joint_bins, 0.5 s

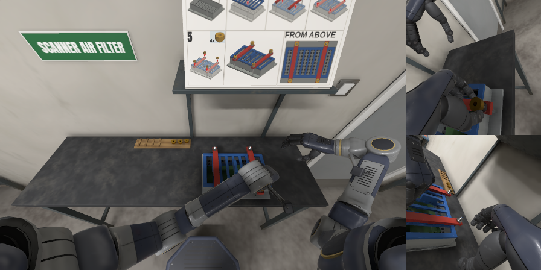R joints 62 38 -21 77 76 -106 -73, 453 -378 181, 21 31 -93, 53 76 38, 65, tips 15 7 124, 21 86 126, 4 87 125, -12 87 122, -28 89 109. L joints -50 32 -15 84 1 -78 10, 335 -242 114, 0 0 -100, -58 82 0, 11, tips 15 -29 124, 15 -65 125, 6 -45 62, -10 -43 56, -22 -42 51. Torso joints 686. Base. Head 0 49. Camera 111 -3 685, 66 0 -75, 0 -100 0

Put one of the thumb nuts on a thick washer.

128 128 128 128 128 128 128 171 128 128 128 128 128 128 128 128 128 128 128 128 128 128 128 128 127 128 127 128 130 128 0 128 128 128 128 128 128 128 128 128 128 128 128 128 128 128 128 128 128 128 128 128
